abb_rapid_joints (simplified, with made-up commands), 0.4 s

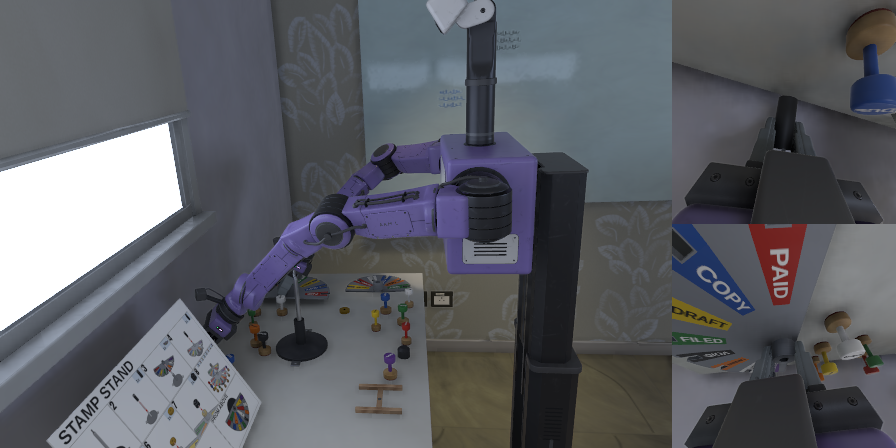R joints 82 48 62 87 -117 -37 -115, 620 -258 45, 53 11 -84, -18 98 1, 31. L joints 89 -10 16 44 -95 -36 -61, 750 130 70, 74 21 -64, -28 96 0, 26. Torso joints 834. Base. Camera 185 1148 730, 17 -94 -31, -99 -15 -7
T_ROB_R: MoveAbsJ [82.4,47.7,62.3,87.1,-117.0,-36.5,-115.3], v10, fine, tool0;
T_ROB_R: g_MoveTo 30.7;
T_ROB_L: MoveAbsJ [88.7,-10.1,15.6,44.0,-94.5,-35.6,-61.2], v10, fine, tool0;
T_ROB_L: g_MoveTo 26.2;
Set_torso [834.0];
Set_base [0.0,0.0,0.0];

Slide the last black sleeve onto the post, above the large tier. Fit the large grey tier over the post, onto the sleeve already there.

T_ROB_R: MoveAbsJ [91.3,46.0,67.9,106.8,-111.0,-72.5,-75.6], v300, fine, tool0;
T_ROB_R: g_MoveTo 0.0;
T_ROB_L: MoveAbsJ [115.6,-6.7,18.3,74.2,-93.4,-39.4,-53.7], v400, fine, tool0;
T_ROB_L: g_MoveTo 0.4;
Set_torso [832.8];
Set_base [0.1,0.0,0.0];
